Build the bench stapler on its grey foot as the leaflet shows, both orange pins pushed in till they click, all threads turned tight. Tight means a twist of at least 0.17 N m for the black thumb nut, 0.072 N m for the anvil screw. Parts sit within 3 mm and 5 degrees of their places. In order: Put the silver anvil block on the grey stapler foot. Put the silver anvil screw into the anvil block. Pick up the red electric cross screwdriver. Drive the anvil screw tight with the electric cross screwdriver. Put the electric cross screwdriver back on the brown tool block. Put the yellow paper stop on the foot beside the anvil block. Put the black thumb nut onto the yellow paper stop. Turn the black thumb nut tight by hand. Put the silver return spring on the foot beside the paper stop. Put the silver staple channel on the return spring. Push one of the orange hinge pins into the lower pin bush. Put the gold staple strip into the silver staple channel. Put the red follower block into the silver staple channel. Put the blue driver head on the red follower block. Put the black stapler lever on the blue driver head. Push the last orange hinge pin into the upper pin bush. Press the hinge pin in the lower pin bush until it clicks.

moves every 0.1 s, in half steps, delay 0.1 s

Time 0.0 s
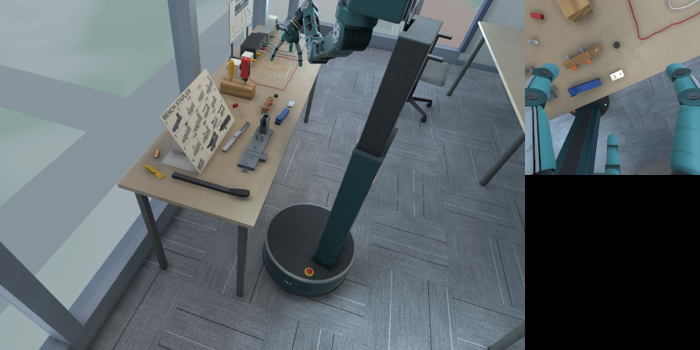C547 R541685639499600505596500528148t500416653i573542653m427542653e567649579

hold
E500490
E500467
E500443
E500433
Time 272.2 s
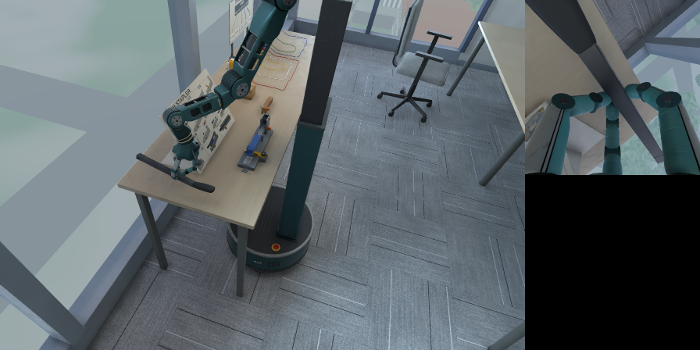C547 R427731470468592477406466493016t500489647i524514653m491505651e482657517

R457484524482506525500
R477492514490502515500
hold
hold
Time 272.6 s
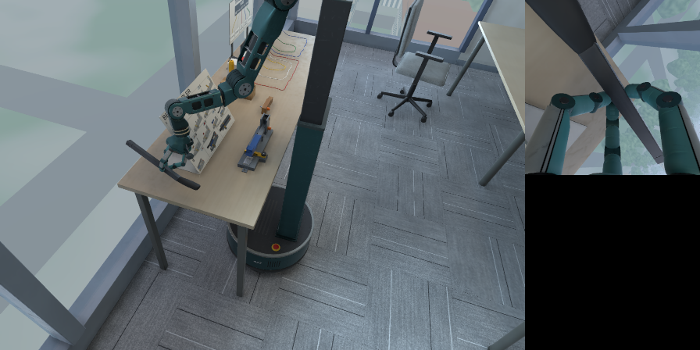C547 R416727474452582468413450502016t500489647i524514653m491505651e485659523

hold
hold
hold
R503496503
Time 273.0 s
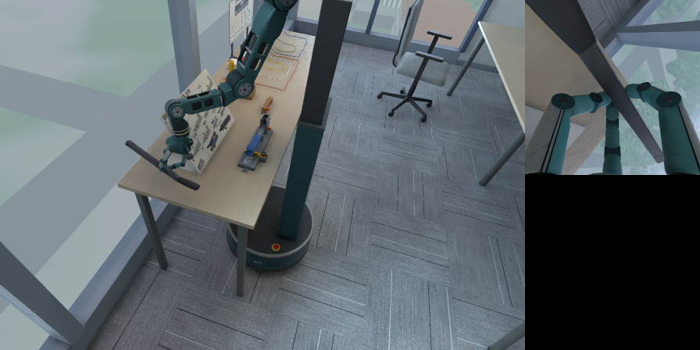C547 R416728474452582468413450502016t500489647i524514653m491505651e485659523

hold
hold
hold
B497500503
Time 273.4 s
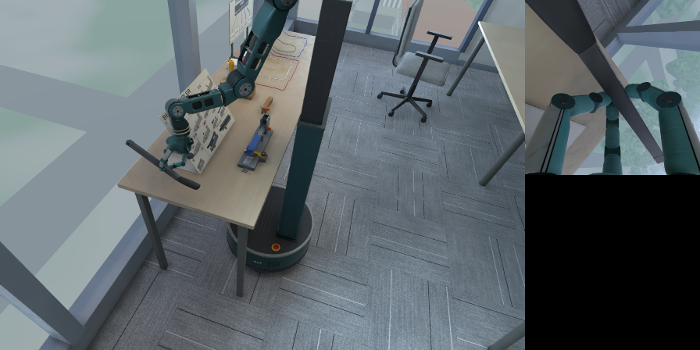C547 R416727474452582468413450502016t500489647i524514653m491505651e486660524

B490500514
B479499529
R507496496 B468499544
B459498554
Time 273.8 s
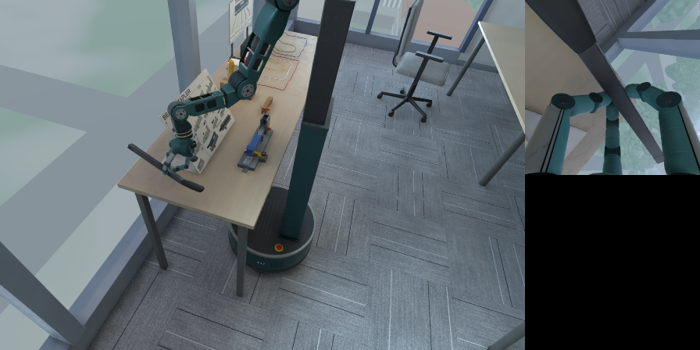C547 R422728468454582466413451498016t500489647i524514653m491505651e491660520

B453497564
B449497569
R502498502 B447497570
B448497569
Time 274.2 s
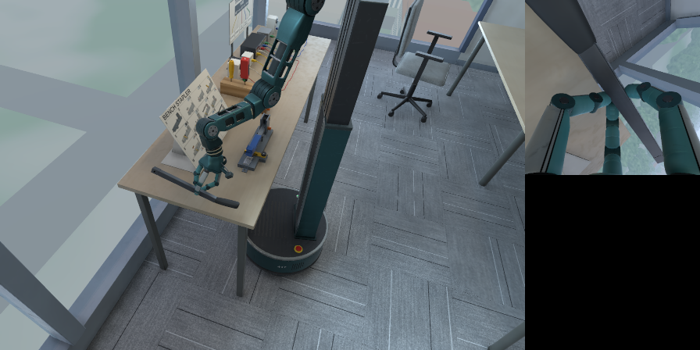C547 R458727444461582458415450482016t500489647i524514653m491505651e514660508

B451497565
B458498556
B466498545
B475499533
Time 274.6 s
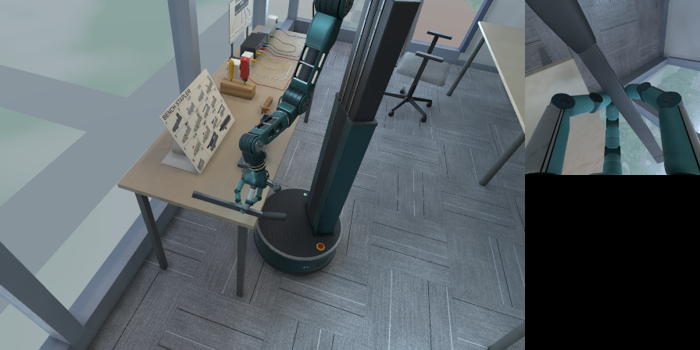C547 R499727427469582452421450465016t500489647i524514653m491505651e540660501

R491500502 B486499517
B492500505
R491500502 B486500499
B471500497
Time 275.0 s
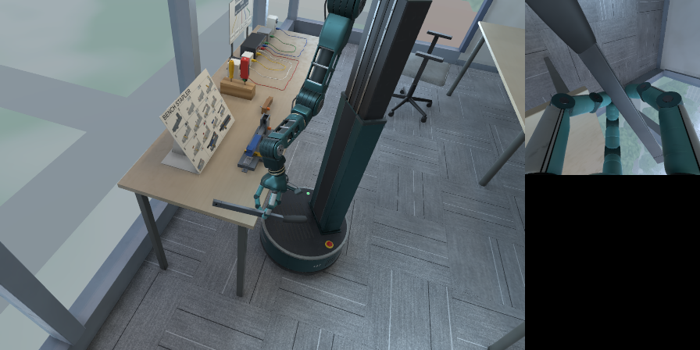C547 R513727423473582450423450460016t500489647i524514653m491505651e550660500

B457500496
B450500495
B450500496
B458500496
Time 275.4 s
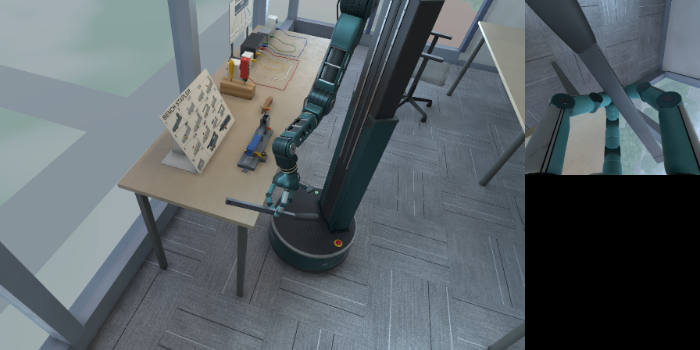C547 R527727427473582450423450461016t500489647i524514653m491505651e566660504

B471500497
B487500498
hold
hold
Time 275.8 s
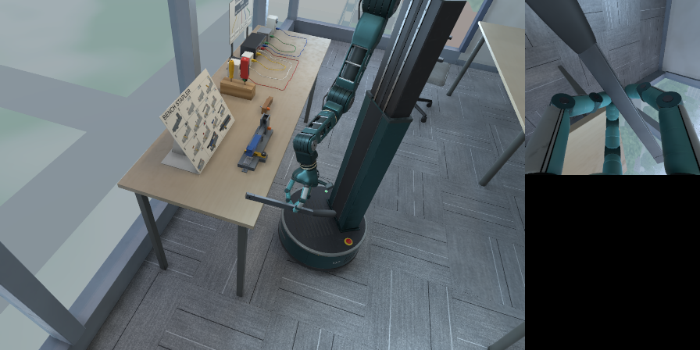C547 R541727431471582450423450462016t500489647i524514653m491505651e579660507

hold
hold
hold
hold
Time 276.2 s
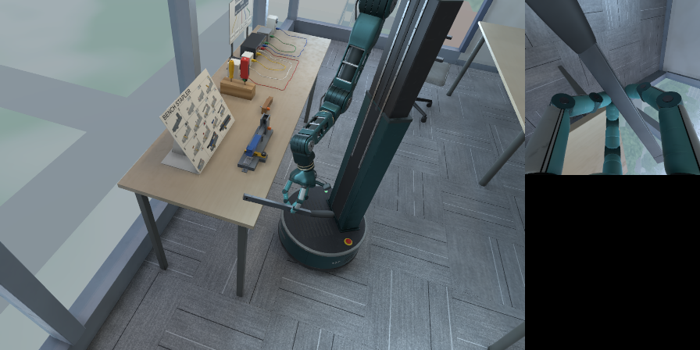C547 R539727431472582450422450462016t500489647i524514653m491505651e579660507

hold
hold
R488492524495514495500
R478482551490528490500
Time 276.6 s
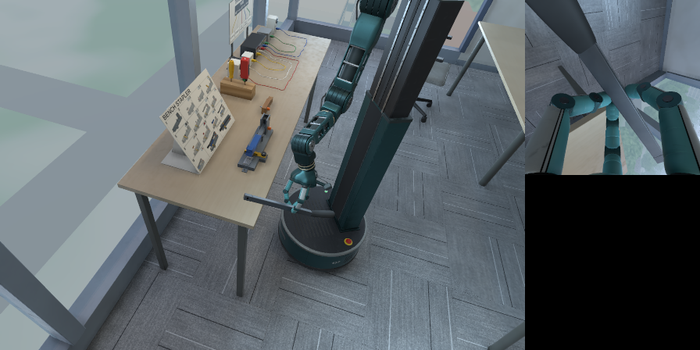C547 R539727431472582450422450462016t500489647i524514653m491505651e579660507

R471476574485542486500
R464472586483550486500
R461470594485554484500
R459468591487554485500
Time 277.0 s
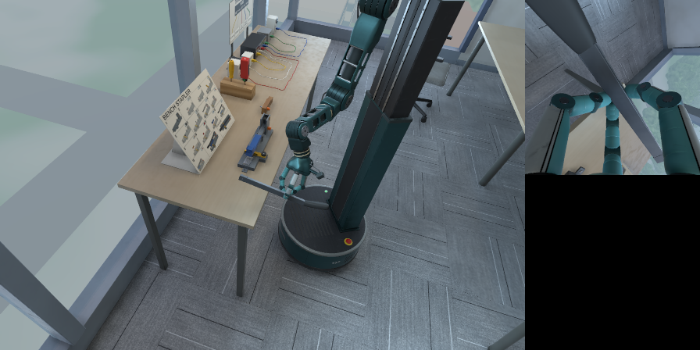C547 R533723445465580451411456491016t500489647i524514653m491505651e583664520

R462468590489554485500
R462468588491556486500
R462468588493556486500
R462470588495558487500
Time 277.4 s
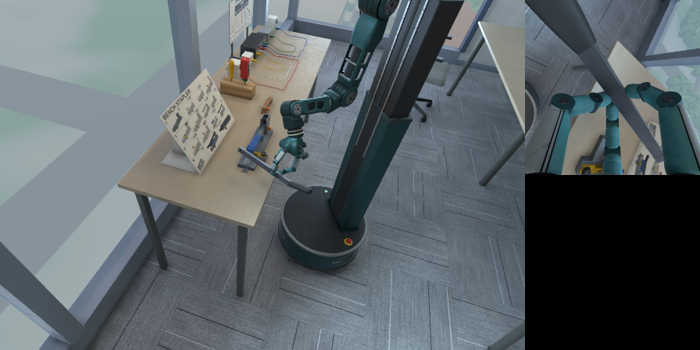C547 R524716466456581461411468533016t500489647i524514653m491505651e589666530

R460476589498558483500
R461484592498556479500
R461490594501554478500
R465498595502552472500
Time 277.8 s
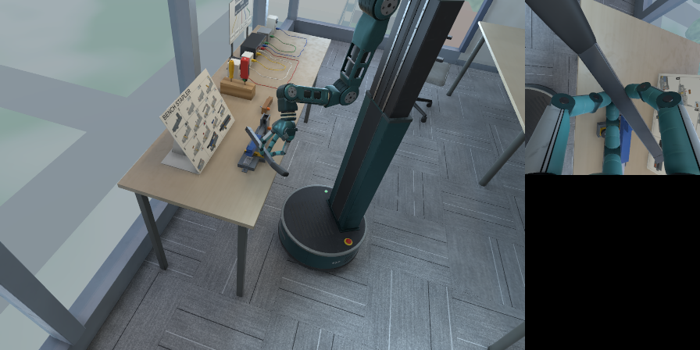C547 R515711487455586478430481569016t500489647i524514653m491505651e591667533

R468508595503550468500
R470514598504546464500
R472522596506542462500
R475530593508540463500
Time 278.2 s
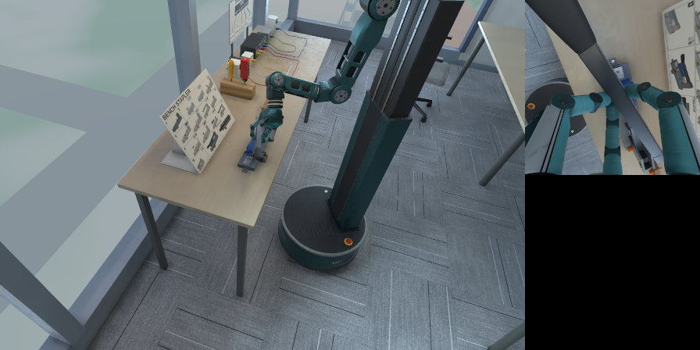C547 R508712508472596494457493590016t500489647i524514653m491505651e582665534

R482536572507530469500
R490536547505520479500
R497522522
R501506506502502498500
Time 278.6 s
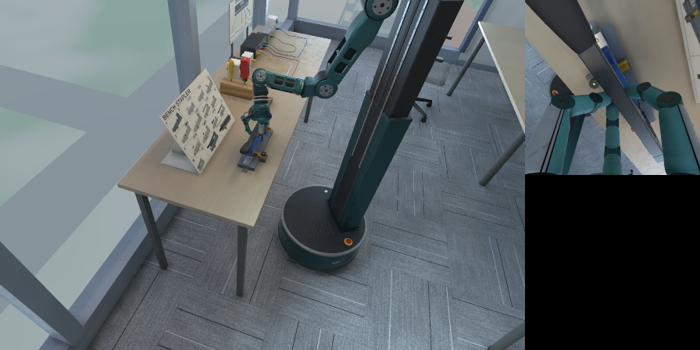C547 R505720524495600502479497598015t500489647i524514653m492505651e570662537

hold
hold
hold
hold
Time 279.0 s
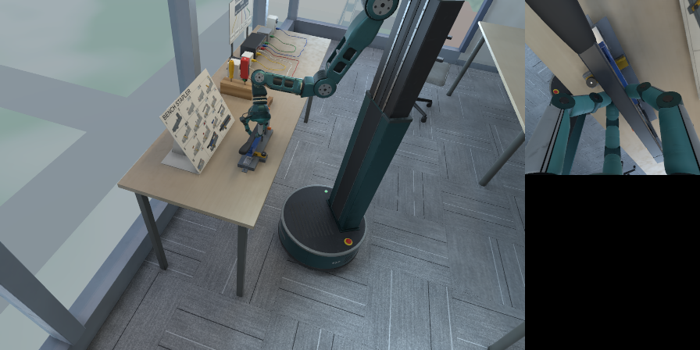C547 R505721525496600503480496598015t500490647i524514653m492505651e570662537

hold
R498498498
hold
hold
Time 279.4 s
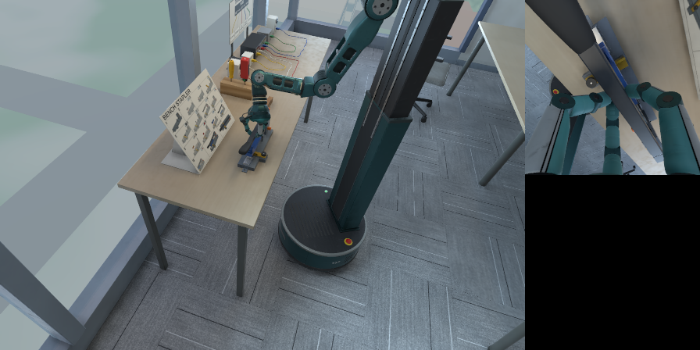C547 R505721525496600503480496598015t500490647i524514653m492505651e569662537

hold
R503504503502500500500
R507508504
R506508501502502500500
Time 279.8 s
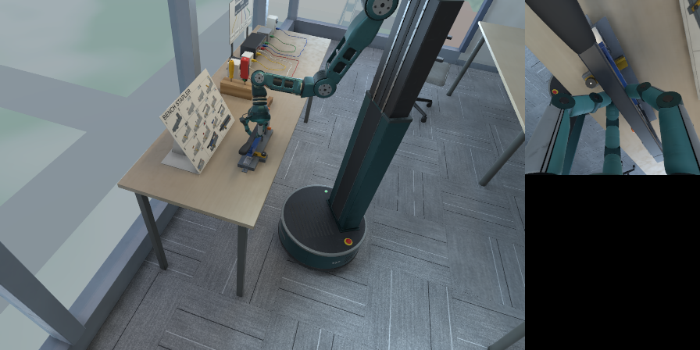C547 R505722525496600504480496598015t500490647i524514653m492505651e570662537

R502506500
R498508500500500500500
R496510501
R498508502
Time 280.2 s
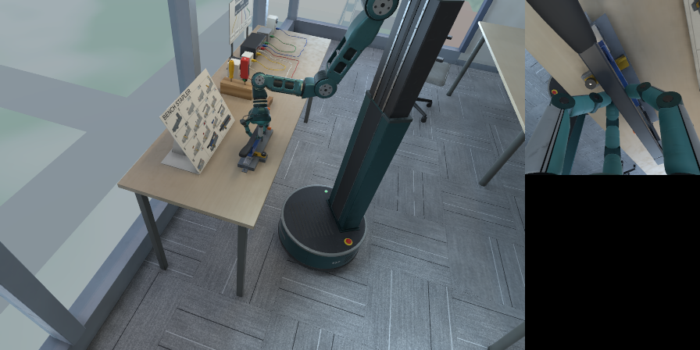C547 R505724525496600504480495598015t500489647i524514653m492505651e570662537

R500506500m518490487
hold
hold
hold
hold
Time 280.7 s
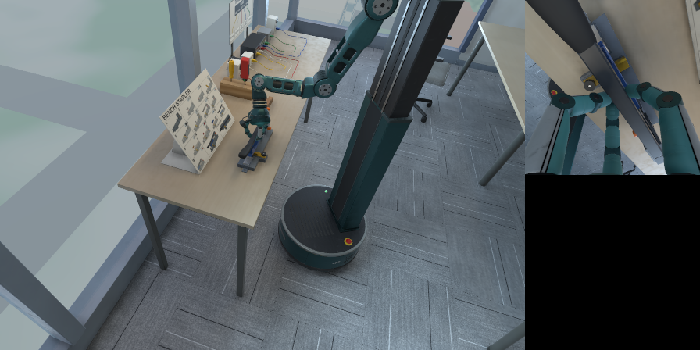C547 R505726526496600504480495598015t500490647i524514653m492505651e570662537

R502504502498500502500
R503510505
R503514503498500500500
R502514502
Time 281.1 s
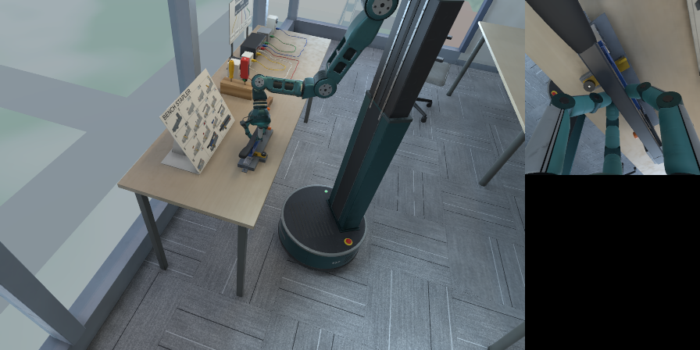C547 R505727526496600503480496598015t500490647i524514653m492505651e570662537

hold
R500502500
hold
hold
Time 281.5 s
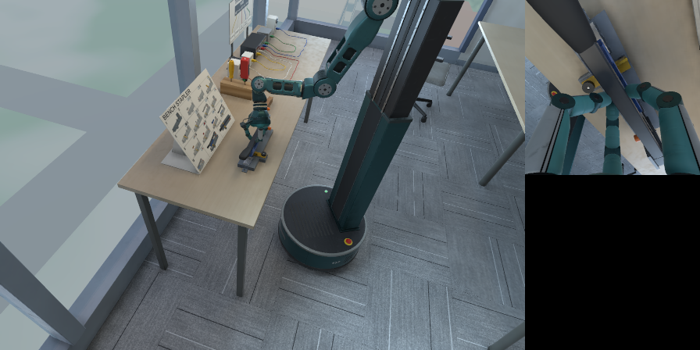C547 R505729526496600502480497598015t500490647i524514653m492505651e570662537

R500500500i476486488m517490488
R498500502t500498501i482490492m509495493
Rt500487504i494496497m493504499
R498500502t500480505i502501499m482510501
R498500502t500480505i504502500m480511502
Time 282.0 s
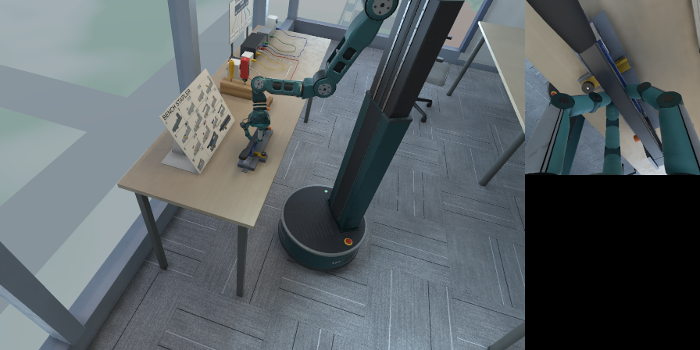C547 R505729526496600502480497598018t500487648i524514653m491505651e569662537

R498500502i505503500m481511502
Rt500496501m492505501
Ri501501500m499501500
hold
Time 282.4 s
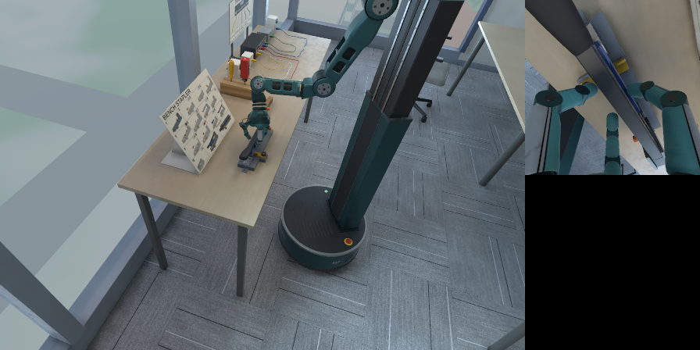C547 R505729527496600502480497598050t500468653i528516652m470517652e569662538

hold
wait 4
R502478500t500506499i495497500m504497500
R503456505502500502500i491495500m509495500
R511444531502504517500t500506500
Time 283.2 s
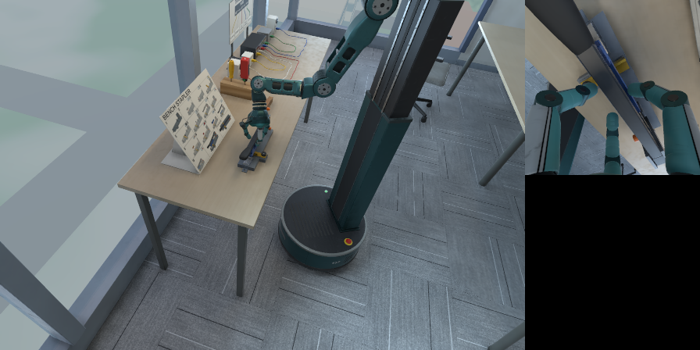C547 R505727527496600503480497598046t500469653i527516652m472516652e569662538

R519444562503510531500t500505500i496497500m504498500
R529456582505514540500t500504500i497498500m503498500
R532472595506518544500t500503499i496498499m504498499
R531484599505524542500t500506497i490494496m510494496
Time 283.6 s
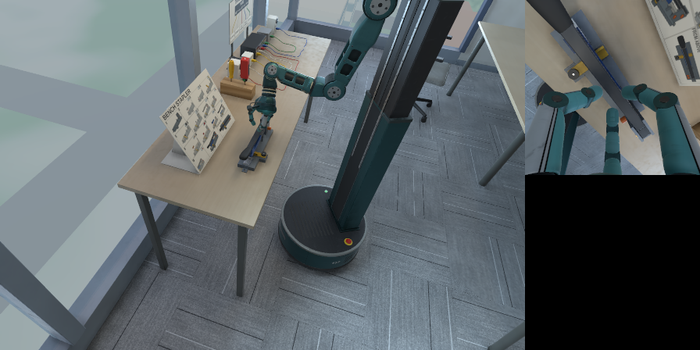C547 R508716538476597506488491599030t500476652i520512652m480512652e584666538

R529490599504528538500t500501499i498499499m502499499
R527496600501534531500t500504499i496498498m504498498
R526502602498540526500t500498502i505503502m495503502
R526510602496544520500
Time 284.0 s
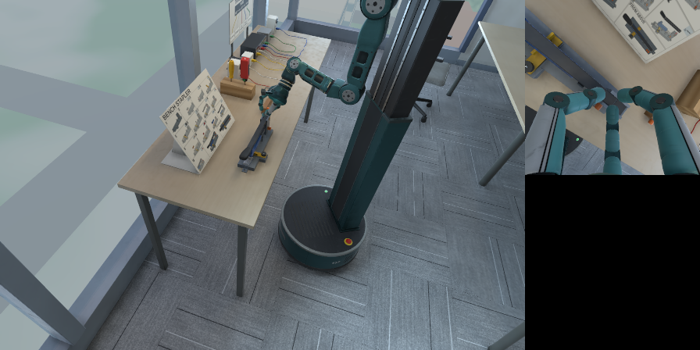C547 R514713560452586515511489599020t500480651i515508650m485509650e600667535

R527518600493546511500
R524532595490546506500m498501501
R522544593485544501500
R523552589480538498500
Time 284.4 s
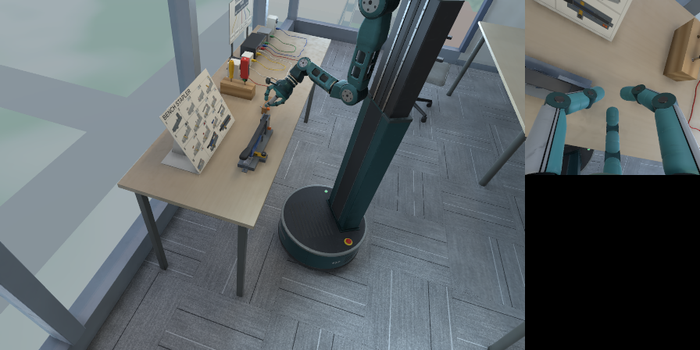C547 R519717582450582526544498590026t500478652i518511652m481511652e600667533

R524556587474532496500
R524562583470526497500
R522564577470520497500
R518560555478514497500
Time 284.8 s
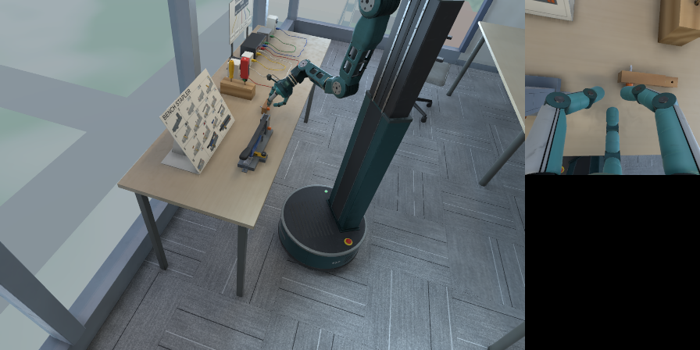C547 R525729601457588521565513575027t500478652i518511652m481511652e592666546

R513552534486508497500
R507532514
hold
hold
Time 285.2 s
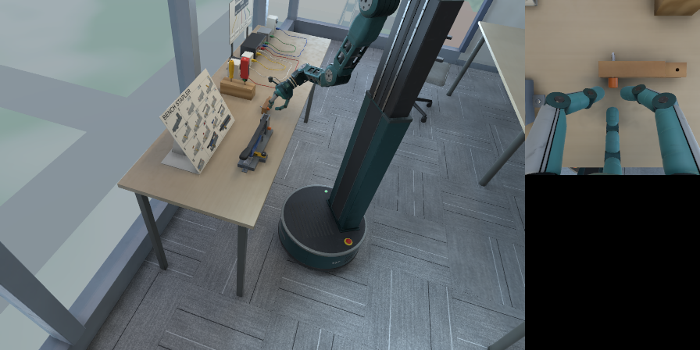C547 R528740610460591513570521568027t500478652i519511652m481511652e587663560

hold
R491516502498500500500
R484530507
R484530509
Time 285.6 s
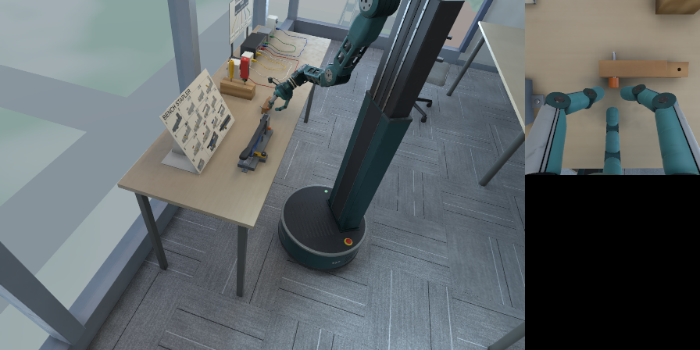C547 R527742610460591513570521568027t500478652i519511652m481511652e586662561

R487526505
R494516501
R498504500
hold
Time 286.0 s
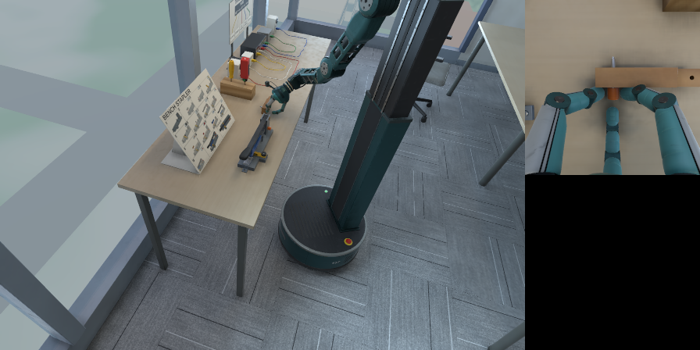C547 R524747611460591513570521568027t500478652i518511652m481511652e583659568

Rt500503500i498499500m502499500
R500500500t500505500i496498500m504498500
hold
Rt500505500i496498500m504498500
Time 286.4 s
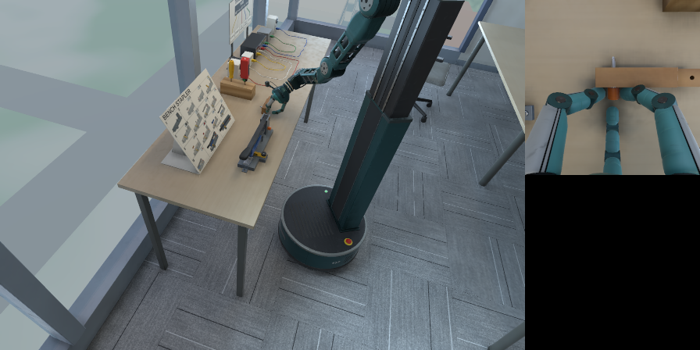C547 R524747611460591513570521568023t500481652i517510652m482510652e582659568

Rt500503498i496498498m504498498
Rt500511494i486492492m514492492
Rt500518490i477487485m521488486
R504500499t500516491
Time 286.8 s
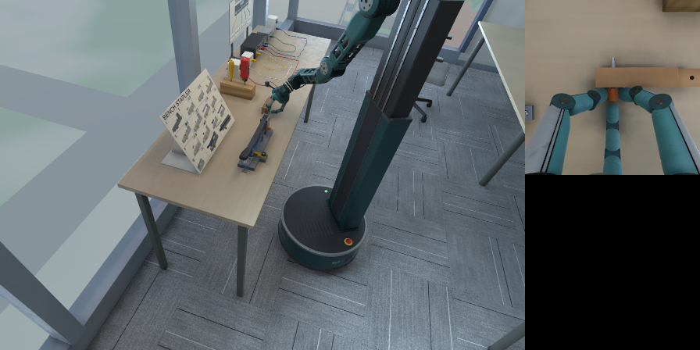C547 R524747611460591513570521568014t500484651i514508652m489507650e582659568

R509500496t500517492i478487486m510494494
R515500495t500514493i481489488m505497497
R522502493t500510496i486491492m501499500
R529502490i487492493
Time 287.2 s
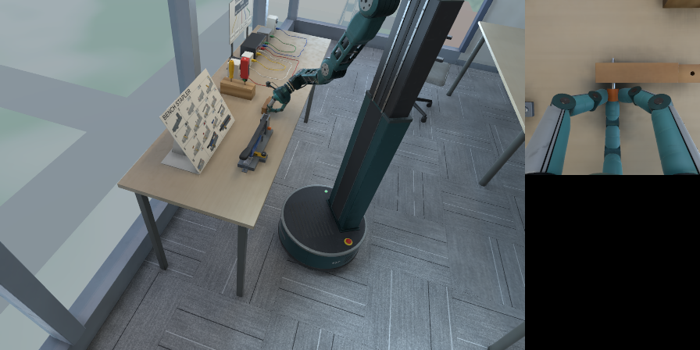C547 R526747611460591513570521568006t500486651i514508651m497502646e584660567

R533502489t500509496i487492493m501500500
R533502489i488492493m500501500
R529502490t500508496i489492494
R517502496i489493494m499501500
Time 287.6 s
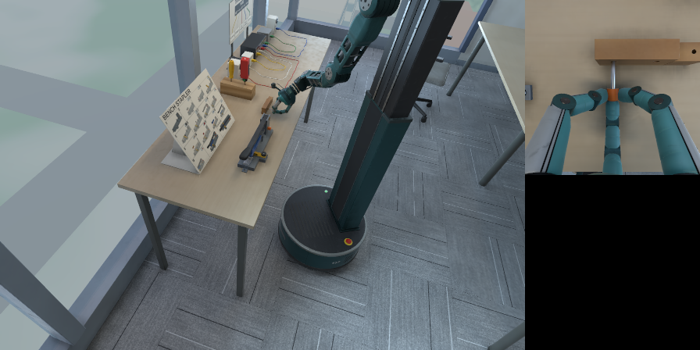C547 R533748608460591513570521568007t500485652i514508652m496502647e588662562

R504500499t500507497i490493495m499501501
Ri490493495
Ri490493494
R501498496t500508496i490493494m501499499
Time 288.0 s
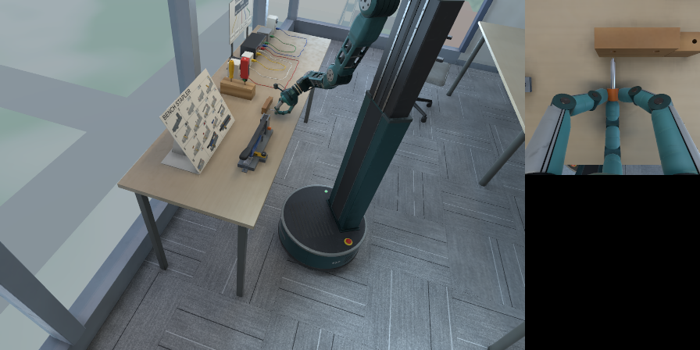C547 R535748608460591513570521568008t500485652i514508652m495503647e589663561

R504486482501500496500i490493494
R508472465502500492500
R512468437501500486500i490493494
R514470417502502482500t500509496i488492493m502499499
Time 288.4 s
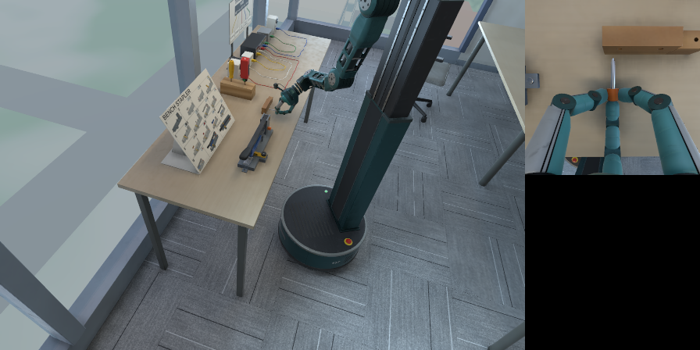C547 R536745604463592513570519568008t500485652i514508652m495503647e591665553

R515470407502502480500t500510495i486491492m504498498
R516468409502502480500t500511495i486491492
R520472410500500490500i486491492
R522474413499500504500t500510495i486491492
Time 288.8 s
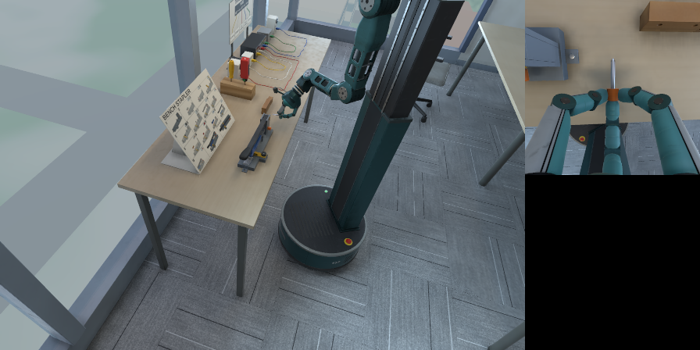C547 R540738585477596515573507568007t500485652i514508652m496502646e599667533

R506466417498500516500i487491492
R486458427497498522500i488491493m502499499
R475474447496498520500i488491493
R472498467497500516500t500509496i488491493
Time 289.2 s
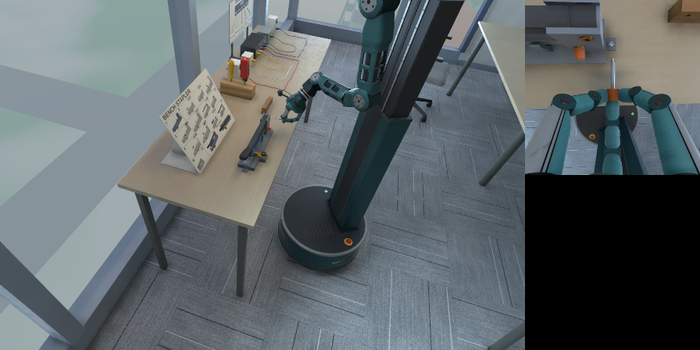C547 R541730566469594514572513568007t500485652i514508652m496502646e611664519

R483506484i488491493
Ri488491493
Ri488491493m501499499
R500500500i489491493
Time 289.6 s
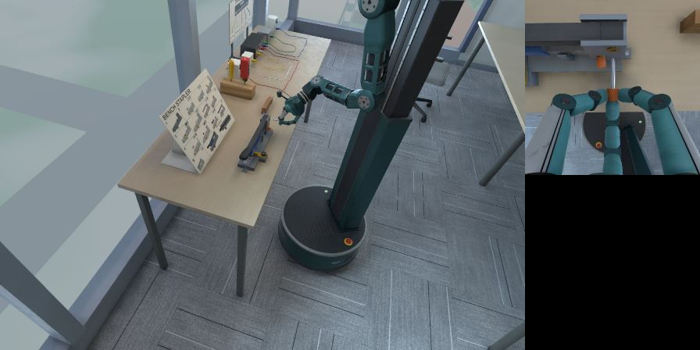C547 R537730562463592513571519568007t500485652i514508652m496502647e613664518

R498500500i489492493
R493498503500496502500i489492493
R488498508500494502500i489491493
R484500509500496500500i489491493
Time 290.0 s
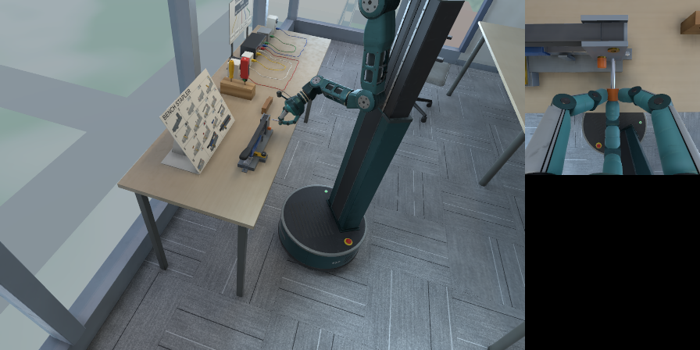C547 R537730562462592512570520568007t500485652i514508652m496502646e613664519

R480500506i489491493m502499499
R480500506i489491493
R482498506i489491493
R489500504i489491493
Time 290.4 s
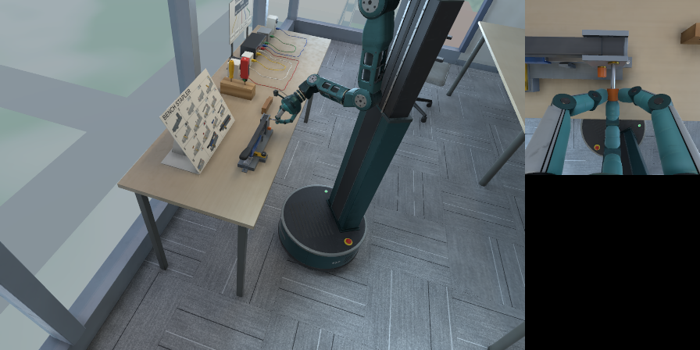C547 R532730563462592512569520570007t500485652i514508652m496502646e611665522

Ri489491493
Ri489491493
Ri489491494
Ri489491494
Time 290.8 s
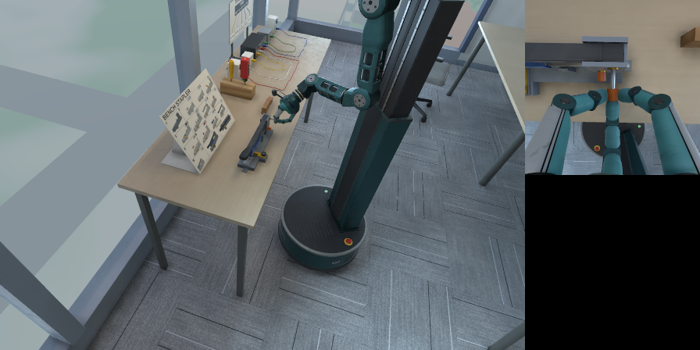C547 R531730564462592512569520570007t500485652i514508651m496502647e610665523

R491500502i489491494
R483500504i489491493
R478498507t501508496i490491494
R478500507t501508496i490491494
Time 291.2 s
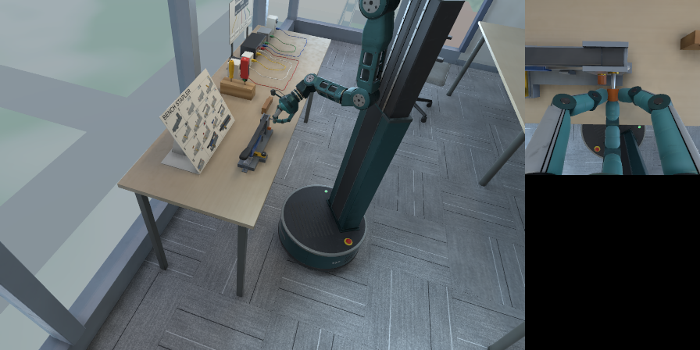C547 R529730564462592512569520570007t500485652i514508652m496502647e609665524

R475500509t501508496i490491494
R471498510t501508496i490491494m503499498
R469498511t501509496i489491494m504498498
R474498508i489491493m504498497
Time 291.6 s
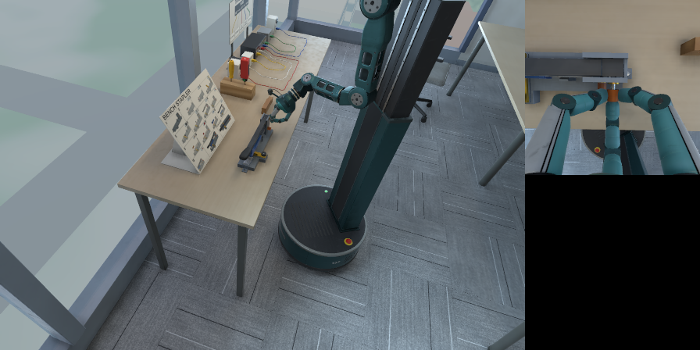C547 R526730565462592511569520569007t500485652i514508652m496502647e607666527

R482498506i489490493
Rt501509496i489490493
Rt501509496i489491493
Ri488490493
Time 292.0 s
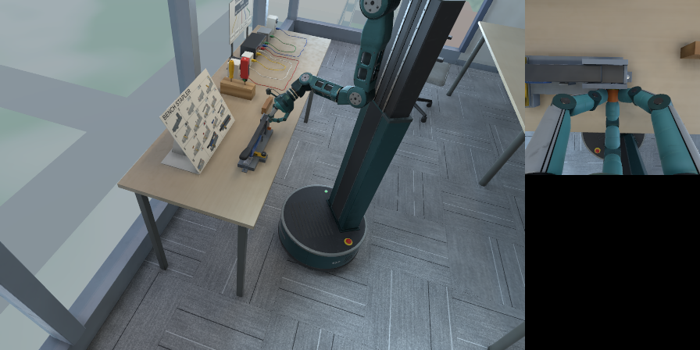C547 R525730566463592511569520569007t500485652i514508652m496502646e606666528

Ri488490493
R493498503i489490493
R498498502i489490493
R500498500i489490493
